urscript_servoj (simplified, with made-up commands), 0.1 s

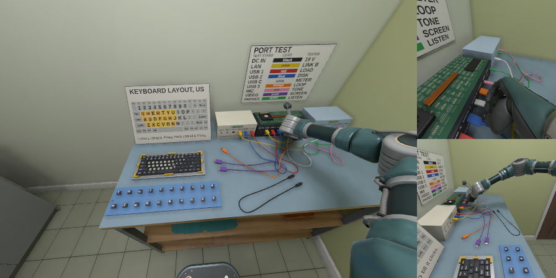R joints 92 55 -119 73 -135 57 -34, 671 -480 44, 55 2 -84, 1 -100 -3, 0, tips 15 40 104, 19 56 107, 7 43 68, -10 40 60, -21 40 54. Torso joints 667. Base. Head -4 45. Camera 132 -11 571, 70 -5 -71, -7 -100 0
servoj([1.5995, 0.9658, -2.0855, 1.2823, -2.3526, 0.9948, -0.5976])
rq_move(255)
set_thumb([0.015, 0.040, 0.104])
set_index([0.019, 0.056, 0.107])
set_middle([0.007, 0.043, 0.068])
set_ring([-0.010, 0.040, 0.060])
set_little([-0.021, 0.040, 0.054])
set_torso([0.667])
set_base([0.000, 0.000, 0.0000])
set_head([-0.0705, 0.7861])

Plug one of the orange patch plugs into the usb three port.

servoj([1.5944, 0.9507, -2.0824, 1.2666, -2.3445, 0.9869, -0.6038])
rq_move(254)
set_thumb([0.018, 0.044, 0.103])
set_index([0.020, 0.051, 0.105])
set_middle([0.007, 0.043, 0.065])
set_ring([-0.010, 0.040, 0.058])
set_little([-0.021, 0.040, 0.053])
set_base([0.000, 0.000, -0.0003])
